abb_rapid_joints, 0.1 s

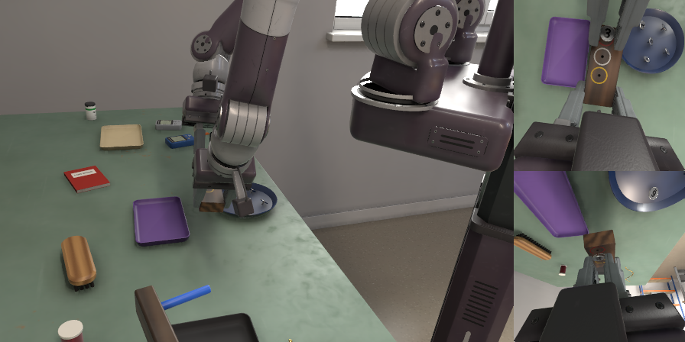R joints -43 59 18 59 46 47 52, 368 259 134, -29 44 -85, -69 -71 -13, 18. L joints 50 0 89 80 79 33 -173, 316 311 97, 44 -30 -84, -70 -70 -12, 43. Torso joints 795. Camera -82 858 484, 44 -78 -44, -86 -51 6
T_ROB_R: MoveAbsJ [-43.0,59.5,18.3,59.3,45.6,47.1,51.9], vmax, fine, tool0;
T_ROB_R: g_MoveTo 17.6;
T_ROB_L: MoveAbsJ [50.4,-0.1,88.8,80.5,78.8,33.0,-172.9], vmax, fine, tool0;
T_ROB_L: g_MoveTo 43.4;
Set_torso [795.0];

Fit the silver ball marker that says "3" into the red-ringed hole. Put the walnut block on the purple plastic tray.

T_ROB_R: MoveAbsJ [-43.1,59.8,18.3,59.1,45.7,47.0,51.8], vmax, fine, tool0;
T_ROB_R: g_MoveTo 8.9;
T_ROB_L: MoveAbsJ [50.4,-0.1,88.8,80.5,78.7,33.1,-172.9], vmax, fine, tool0;
T_ROB_L: g_MoveTo 30.3;
